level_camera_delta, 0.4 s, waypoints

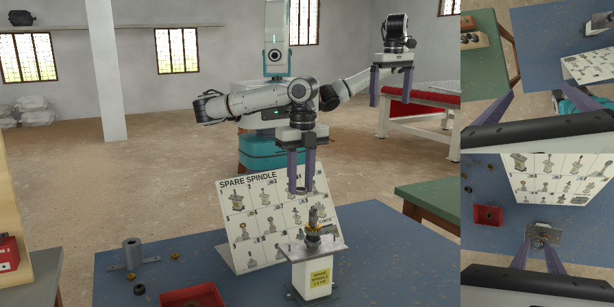R 172 369 890, -1 100 1, 95 0 31, 36. L 550 212 1264, 0 100 0, -94 0 -33, 128. Base. Camera 689, -1 29 96, 100 4 0

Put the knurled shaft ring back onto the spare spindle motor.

R535529492499490499464 L500500500500500500500 B500500500
